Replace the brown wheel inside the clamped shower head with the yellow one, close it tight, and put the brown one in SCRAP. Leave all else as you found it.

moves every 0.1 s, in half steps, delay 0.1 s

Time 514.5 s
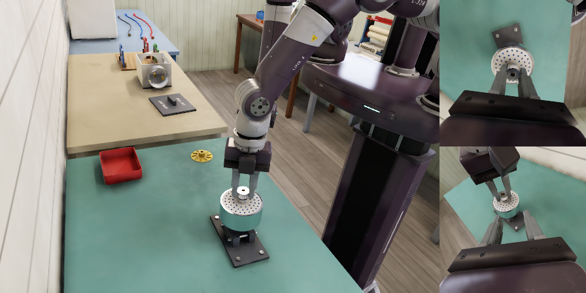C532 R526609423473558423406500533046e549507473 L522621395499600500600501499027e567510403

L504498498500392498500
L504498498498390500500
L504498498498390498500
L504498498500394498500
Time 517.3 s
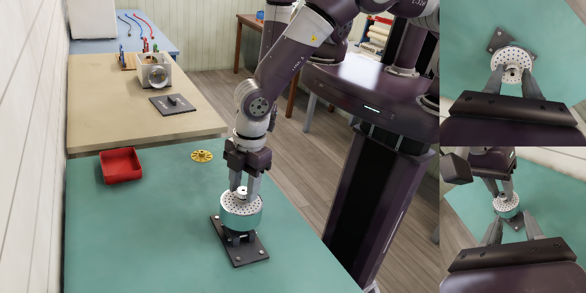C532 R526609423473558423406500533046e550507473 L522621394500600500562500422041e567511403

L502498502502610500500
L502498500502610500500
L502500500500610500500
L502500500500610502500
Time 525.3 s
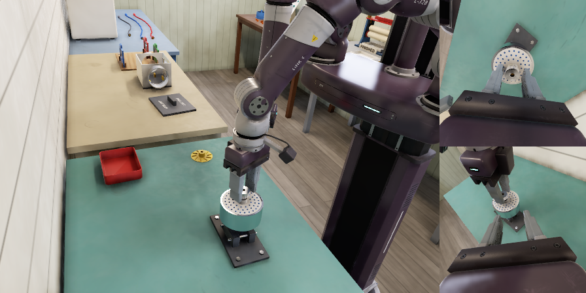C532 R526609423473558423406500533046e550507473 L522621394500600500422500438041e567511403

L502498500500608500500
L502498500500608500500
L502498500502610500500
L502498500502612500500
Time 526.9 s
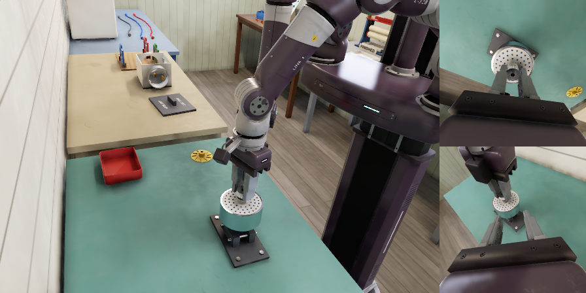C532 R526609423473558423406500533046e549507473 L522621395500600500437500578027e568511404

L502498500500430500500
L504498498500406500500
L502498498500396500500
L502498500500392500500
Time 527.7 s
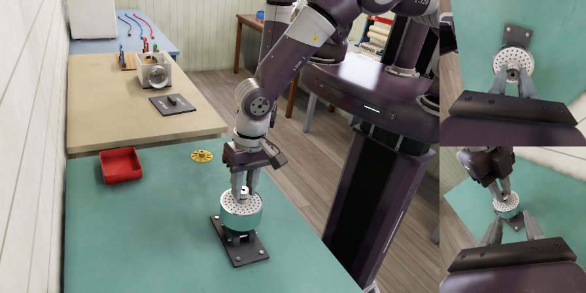C532 R527609423473558423406500533046e549507473 L522621395499600500413500450027e568511403

L502498498500390498500
L502498498500390498500
L502498498498390498500
L502498498498388498500
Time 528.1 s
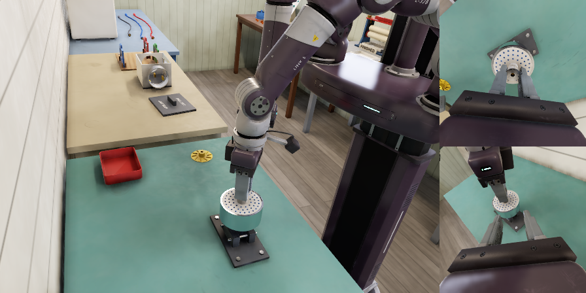C532 R527609423473558423406500533046e549507473 L522621395499600500468500405027e568511403

L502498498500390500500
L502498498500390500500
L502498498498390500500
L502498498498390500500
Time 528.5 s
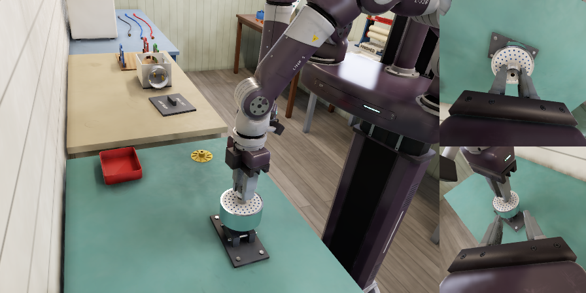C532 R526609423473558423406500533046e549507473 L522621395500600500558500419027e568511403

L502498498498392500500
L502496498498392500500
L502496498498390500500
L502496498498390498500
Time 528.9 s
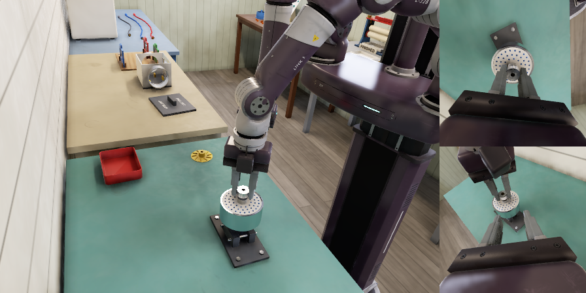C532 R526609423473558423406500533046e549507473 L522621395499600500599501488027e568511403

L502494498498390498500
L502494498498392498500
L502494498498390500500
L504494498498390500500
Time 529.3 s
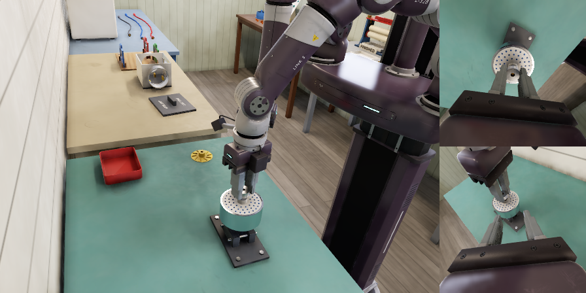C532 R526609423473558423406500533046e550507473 L522620395500600500576500565027e568511403

L504496500500400500500
L502496500500418500500
L502496498500444500500
L502496500500476500500
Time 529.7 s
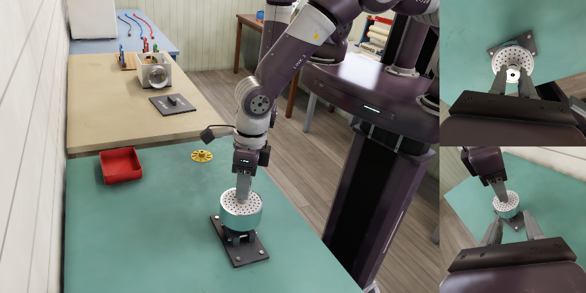C532 R526609423473558423406500533046e549507473 L522620395500600500517500599027e568511403

hold
L502498500498500500500
hold
hold
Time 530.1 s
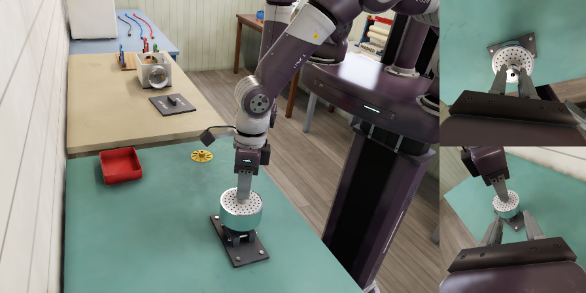C532 R526609423473558423406500533046e549507473 L522620395500600500511500599027e568511404

hold
L504474500
R502498496 L504452496500500502500
R502500480e511506493 L505448486497496514500e510478499
R499504462e521512486 L508456475494494526500e537448491
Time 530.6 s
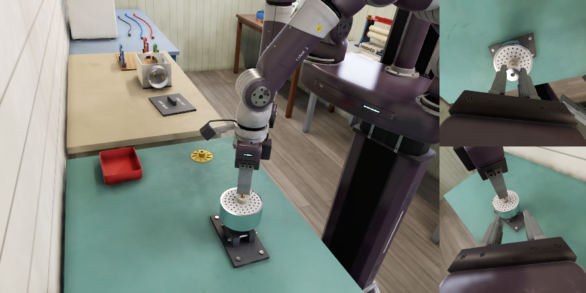C532 R526609423473558423406500533046e550507473 L522615394499600500511500599027e570507404

R499504440e526518478 L513466461493490534500e521466494
R496504425 L516478453491488533500
R496508425 L518484449491488533500
R495508431 L518484449489486533500
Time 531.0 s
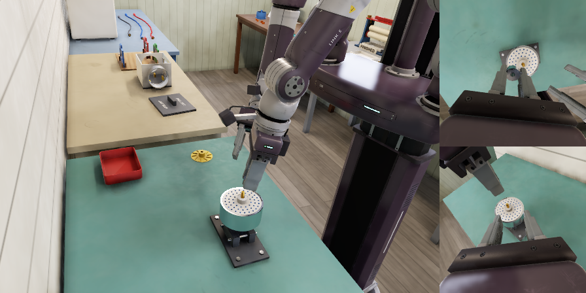C532 R526610413473557423406500533046e554510468 L523608388480598495505506600027e578497401

R496504448 L518486449489486531500
R499502468 L518484449488486531500
R499498484 L518482447487486533500
R502498496 L518482445485486533500
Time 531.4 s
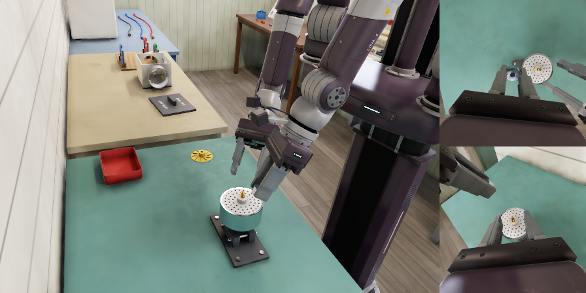C532 R524612399473558423406500533046e555514461 L527605375456588483491514599027e585493398

L518484447486486531500
L518482447484486531500
L518482449484486529500
L518484451484486527500
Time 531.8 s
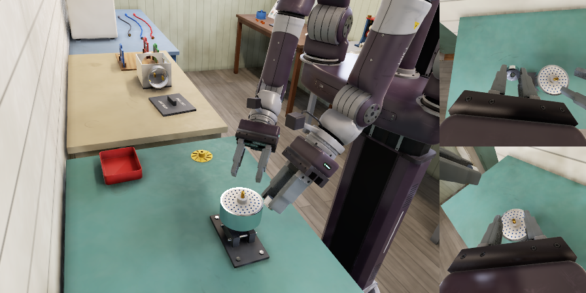C532 R524612398473558423406500533046e555514461 L531601363439573469477521595027e589495393

L513486463486490521500
L510488477491494515500
L507494491495496508500
hold
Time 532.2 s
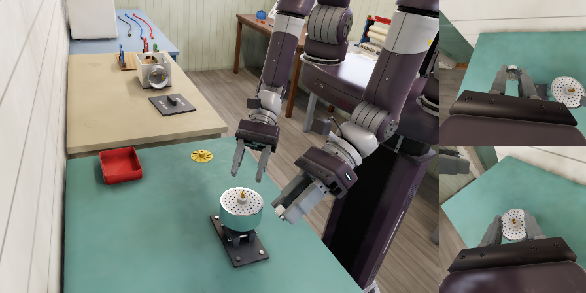C532 R524612398473558423406500533046e555514461 L534599354431559458466525591027e591498389

L500498502
hold
hold
hold
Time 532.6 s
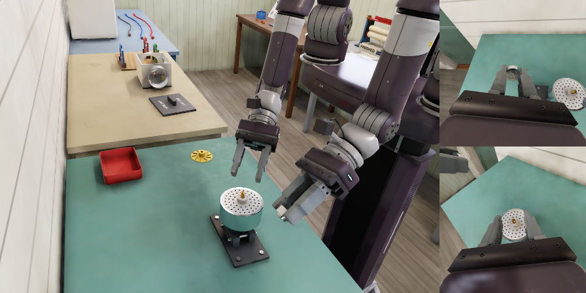C532 R524612398473558423406500533046e555514461 L534599354431558457465525590027e591498389

L502498504
hold
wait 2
R498514494
R497530488
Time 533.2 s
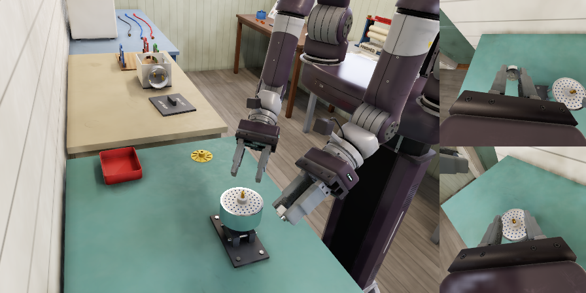C532 R524612398473558423406500533046e555514461 L534599354431558457465525590027e590498389

R497536486
R499536486 L500498502500500502500
R499530488
R499522492
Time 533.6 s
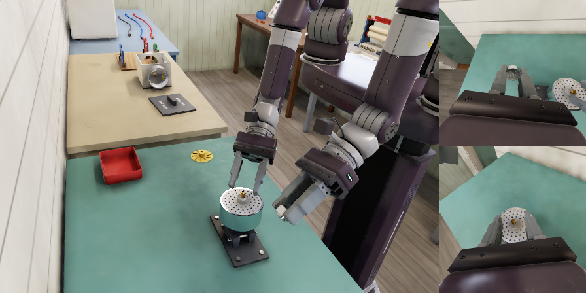C532 R523620394473558423406500533046e553521457 L534599354430557457465525590027e590499389

R500512498
R502506502
hold
hold
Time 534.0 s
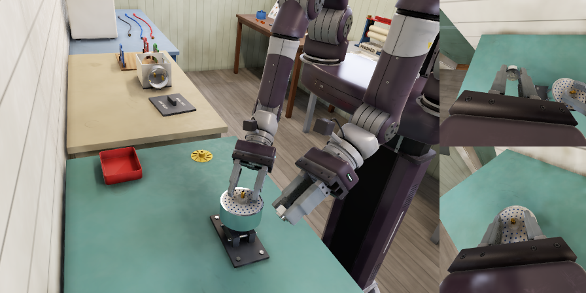C532 R523623393473558423406500533046e552525456 L534599354430557457465525590027e590499389

R502498500500500500460
R502498500500500500460
R500498502498500500475
hold
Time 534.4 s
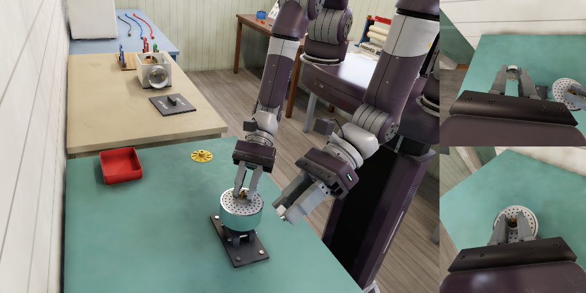C532 R523623393473558423406500533023e552525455 L534599354430557457465525590027e590499389

R502498502500500500500
hold
hold
hold
R502478502
